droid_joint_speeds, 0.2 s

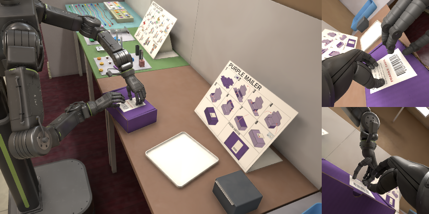R joints -11 49 -50 122 -90 -56 117, 395 -161 110, 86 13 -50, 50 0 86, 23, tips 12 21 104, 18 57 105, 4 57 105, -10 58 102, -23 60 92. L joints 69 8 -94 85 58 -46 14, 469 -142 87, 4 2 -100, -36 93 0, 36, tips 13 -15 104, 18 -64 105, 3 -65 105, -10 -64 102, -23 -66 92. Torso joints 773. Base. Camera 152 -1111 807, 34 73 -59, 92 -38 6

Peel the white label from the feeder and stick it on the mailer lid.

[-0.16, 0.66, 0.16, 0.38, 0.19, -0.19, 0.22, 0.46, 0.000, -0.020, 0.000, 0.000, 0.023, 0.000, 0.000, 0.022, 0.000, 0.000, 0.019, 0.000, 0.000, 0.017, 0.000, 0.06, 0.02, 0.03, 0.07, 0.03, -0.06, 0.03, 0.53, 0.000, 0.000, 0.000, 0.005, -0.005, -0.004, 0.000, 0.006, -0.001, 0.000, 0.000, 0.000, 0.000, 0.000, 0.000, -0.001, 0.000, 0.000, 0.00]
